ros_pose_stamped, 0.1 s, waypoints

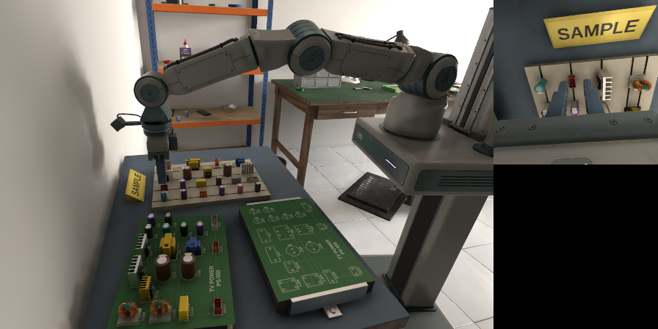R 765 119 53, 0 -1 -100, 20 -98 1, 22. Camera 592 774 423, -6 -89 -45, -100 5 4
pose: {position: {x: 0.7646, y: 0.1189, z: 0.0533}, orientation: {x: 0.995, y: 0.098, z: 0.002, w: 0.003}}
gripper: {position: 0.0222}

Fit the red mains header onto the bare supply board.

pose: {position: {x: 0.7626, y: 0.1253, z: 0.0418}, orientation: {x: 0.995, y: 0.096, z: 0.003, w: -0.002}}
